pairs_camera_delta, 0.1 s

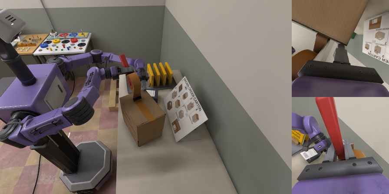R -102 -170 899, 92 -19 35, 34 -8 -94, 26. L -9 -58 992, 21 90 -37, 91 -4 41, 0. Base. Camera 961, 1 -69 -72

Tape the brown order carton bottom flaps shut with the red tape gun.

R: position x=-15 y=-14 z=+28 rotation rx=-1.7 ry=+0.5 rz=-0.5 grip=-26 | L: position x=+2 y=+6 z=+6 rotation rx=+1.0 ry=-0.4 rz=+0.5 | base forward=+0 left=+0 turn_left=+0.0
